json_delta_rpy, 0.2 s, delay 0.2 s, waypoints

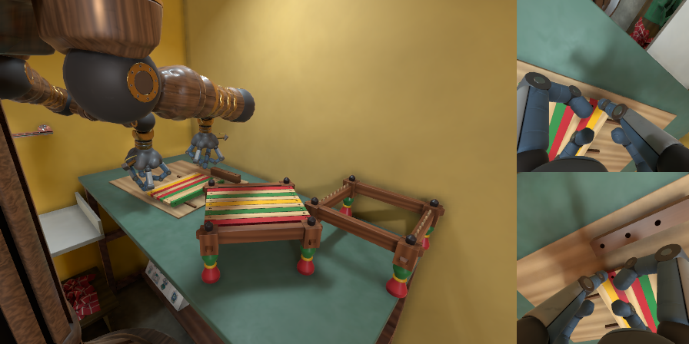R 747 207 69, 1 8 -100, -96 -28 -3, 15, tips 0 0 179, 34 0 132, 0 34 132, -34 0 132. L 417 229 69, 1 17 -99, -91 40 6, 15, tips 0 0 179, 34 0 132, 0 -34 132, -34 0 132. Base. Camera -152 -633 517, 81 47 -37, 51 -86 3

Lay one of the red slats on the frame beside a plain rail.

{"right": {"position": {"x": 0.3, "y": -2.9, "z": -7.6}, "grip": 0.07, "thumb": {"thumb_x": 0.0, "thumb_y": -0.6, "thumb_z": 0.1}, "index": {"index_x": 0.1, "index_y": 0.1, "index_z": -0.1}, "middle": {"middle_x": 0.0, "middle_y": -0.1, "middle_z": -0.2}, "ring": {"ring_x": -0.1, "ring_y": 0.0, "ring_z": -0.1}}, "left": {"position": {"x": 0.0, "y": -1.3, "z": -8.4}, "thumb": {"thumb_x": 0.0, "thumb_y": 0.1, "thumb_z": 0.0}, "index": {"index_x": 0.3, "index_y": 0.0, "index_z": 0.4}, "middle": {"middle_x": 0.1, "middle_y": -0.2, "middle_z": -0.2}, "ring": {"ring_x": -0.1, "ring_y": 0.0, "ring_z": -0.1}}, "base": {"forward": 0.0, "left": 0.1, "turn_left": 0.0}}
